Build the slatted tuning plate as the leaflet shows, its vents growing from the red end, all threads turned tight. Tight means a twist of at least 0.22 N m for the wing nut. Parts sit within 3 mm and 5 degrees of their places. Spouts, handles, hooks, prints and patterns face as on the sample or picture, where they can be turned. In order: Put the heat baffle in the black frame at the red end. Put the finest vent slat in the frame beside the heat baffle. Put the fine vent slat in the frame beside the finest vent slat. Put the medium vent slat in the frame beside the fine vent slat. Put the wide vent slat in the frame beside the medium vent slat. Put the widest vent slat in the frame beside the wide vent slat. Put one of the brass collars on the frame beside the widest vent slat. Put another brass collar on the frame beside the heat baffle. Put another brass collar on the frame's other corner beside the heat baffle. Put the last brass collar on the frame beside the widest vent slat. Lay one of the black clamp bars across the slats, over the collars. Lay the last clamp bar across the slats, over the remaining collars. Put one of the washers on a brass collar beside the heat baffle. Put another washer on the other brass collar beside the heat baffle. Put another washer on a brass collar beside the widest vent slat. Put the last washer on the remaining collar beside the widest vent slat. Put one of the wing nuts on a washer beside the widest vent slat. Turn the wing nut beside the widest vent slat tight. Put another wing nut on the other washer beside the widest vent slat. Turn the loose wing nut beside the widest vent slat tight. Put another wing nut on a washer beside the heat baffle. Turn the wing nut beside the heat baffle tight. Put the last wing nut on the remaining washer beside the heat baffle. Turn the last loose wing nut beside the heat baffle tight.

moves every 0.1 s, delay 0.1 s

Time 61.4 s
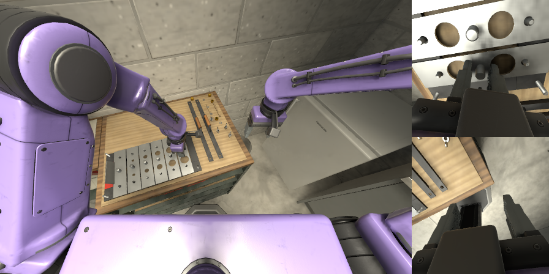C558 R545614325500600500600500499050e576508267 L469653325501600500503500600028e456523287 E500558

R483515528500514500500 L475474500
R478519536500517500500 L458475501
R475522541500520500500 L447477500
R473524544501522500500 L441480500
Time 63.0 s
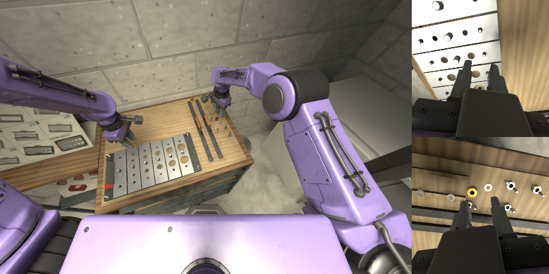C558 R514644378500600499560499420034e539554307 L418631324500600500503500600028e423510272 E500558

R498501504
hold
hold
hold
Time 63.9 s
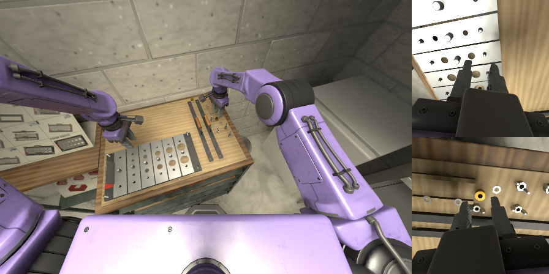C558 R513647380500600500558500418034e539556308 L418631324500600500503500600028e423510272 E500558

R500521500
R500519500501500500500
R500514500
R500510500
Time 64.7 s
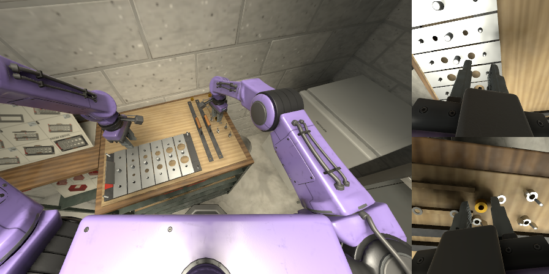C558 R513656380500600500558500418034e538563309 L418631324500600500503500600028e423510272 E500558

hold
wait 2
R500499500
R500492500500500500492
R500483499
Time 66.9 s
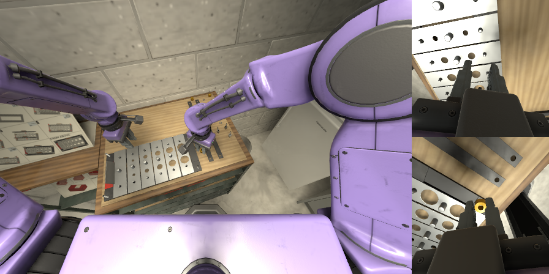C558 R492637314500600501590500457019e537519282 L418630324500600500503500600028e423510272 E500558

R489505469499493500500e499499498
R493509481500496501500e497503502
R497508492
hold
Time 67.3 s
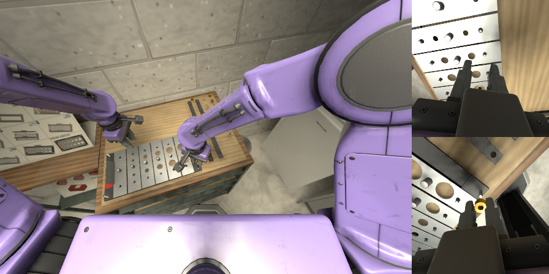C558 R489639306500600501593500463019e536519282 L418630324500600500503500600028e423510272 E500558

hold
hold
R500506500499500499500e500506506
R500513500e499510512
R500517500e498513514
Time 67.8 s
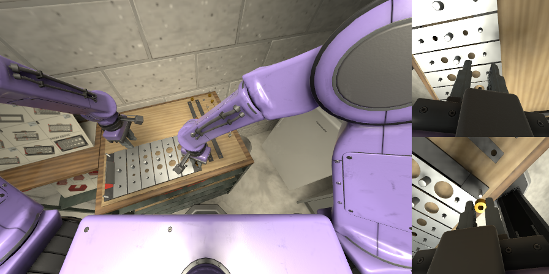C558 R489640306500600500593500463019e536521284 L418630324500600500503500600028e423510272 E500558

R500515500e498510511
R500512500e499508509
R500509500e500507508
R500508500e500507507
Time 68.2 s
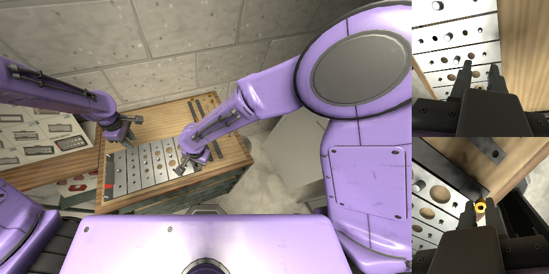C558 R488646306500600499593499463019e536524288 L418630324500600500503500600028e423510272 E500558

R500509500e500508507
R501513500e499510509
R500517500e496512510
R500517499e495512509
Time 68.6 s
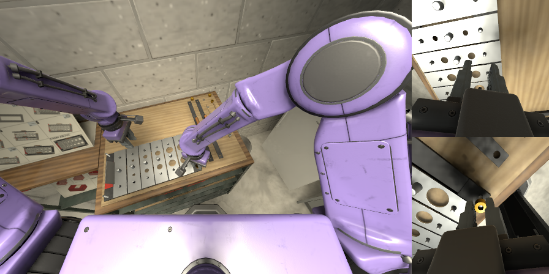C558 R488648306500600500593499463019e536526290 L418630324500600500503500600028e423510272 E500558

R500513499e496510507
R500507500e499506504 L500500500
hold
hold
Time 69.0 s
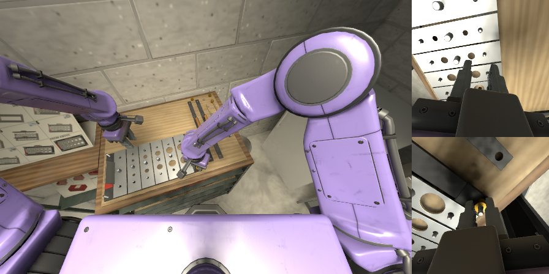C558 R489654306500600500593499463019e535530293 L418630324500600500503500600028e423510272 E500558

hold
R500500500500500500510
hold
hold
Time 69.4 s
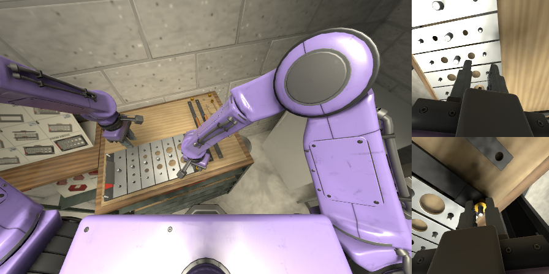C558 R488654306500600500593500463029e535530293 L418630324500600500503500600028e423510272 E500558

hold
R500499500
R500495500 L496499500
R500489500 L491499500
R500481500 L483499500
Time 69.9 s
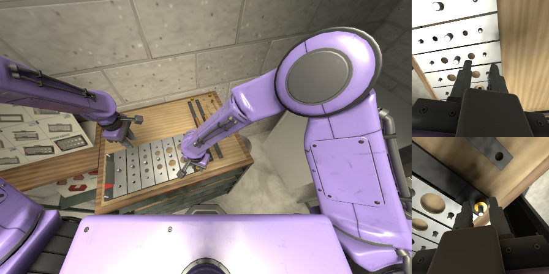C558 R488653306500600500593500463029e535530293 L418630324500600500503500600028e423510272 E500558

R500475500 L479500500499500500500
R500475500 L479500500
R500479499 L482500500
R500488500 L489500499
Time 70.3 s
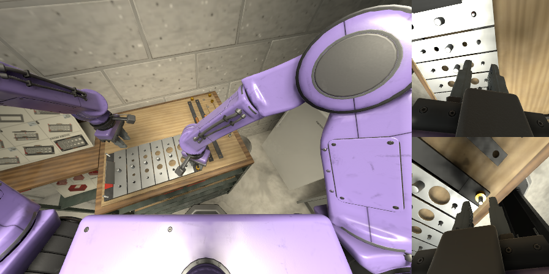C558 R488644306500600500593500463029e540524290 L410630324500600499503501600028e419511271 E500558

R501494500
hold
hold
hold
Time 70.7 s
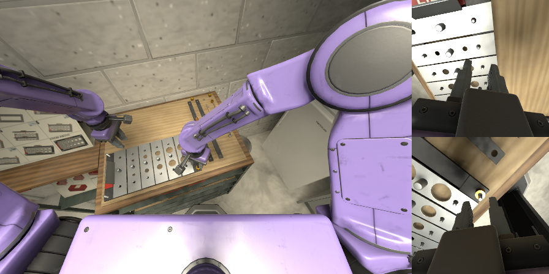C558 R489642306500600500593500463029e540523289 L409630324500600499503501600028e418511271 E500558

hold
B500500505
B500500514
B500500527
R499500500 B500500538
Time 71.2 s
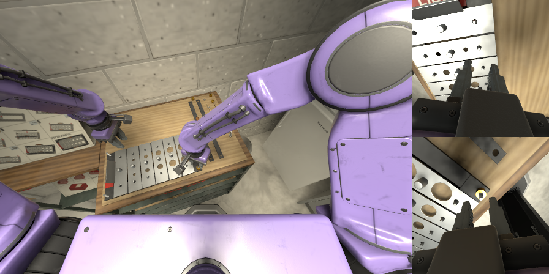C558 R488642306500600500593500463029e540523289 L409630324500600499503501600028e418511271 E500558

R498500499 L498500499 B500500548
B500500556
B500500564
B500500572
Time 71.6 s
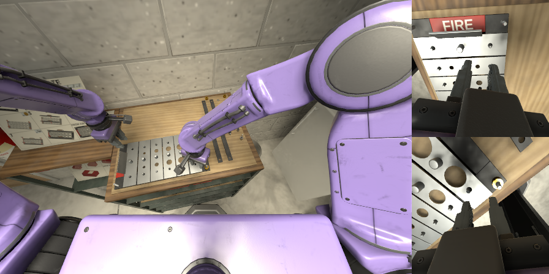C558 R488643305500600500593500463029e540524289 L408630324500600499503501600028e418511271 E500558

R500500500 L499500499 B500500578
R499500500500499500500 L499500499 B500500582
B500500585
B500500587
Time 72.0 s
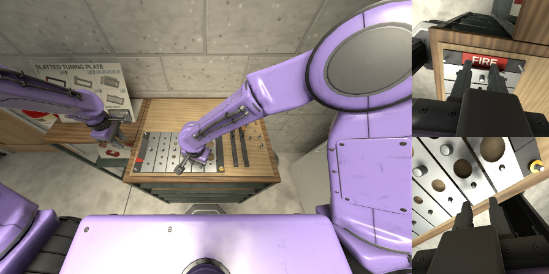C558 R488643306500600499593500464029e538524291 L408630324500600499503501600028e417511269 E500558

L500500499500499500500 B500500587
B500500585
B500500583
B500500579
